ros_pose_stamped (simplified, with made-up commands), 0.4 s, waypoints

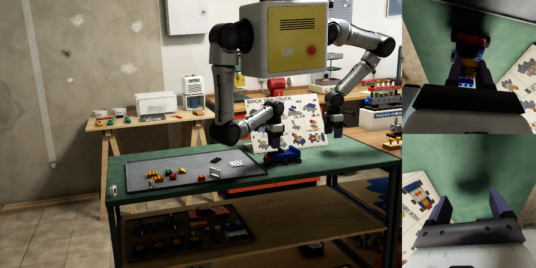R 140 -401 922, 0 0 -100, -98 19 0, 77. L 162 -64 919, 0 0 -100, 98 -19 0, 31. Camera -1247 892 1436, 89 -37 -26, -40 -92 -6
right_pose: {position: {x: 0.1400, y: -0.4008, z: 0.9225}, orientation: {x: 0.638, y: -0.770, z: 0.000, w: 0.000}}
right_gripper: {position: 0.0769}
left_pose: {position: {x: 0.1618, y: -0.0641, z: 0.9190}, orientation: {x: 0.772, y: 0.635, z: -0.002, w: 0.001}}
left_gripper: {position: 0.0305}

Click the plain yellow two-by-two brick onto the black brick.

right_pose: {position: {x: 0.1402, y: -0.4002, z: 0.9223}, orientation: {x: 0.638, y: -0.770, z: 0.000, w: 0.000}}
left_pose: {position: {x: 0.1614, y: -0.0633, z: 0.9134}, orientation: {x: 0.771, y: 0.637, z: -0.004, w: 0.004}}
left_gripper: {position: 0.0003}
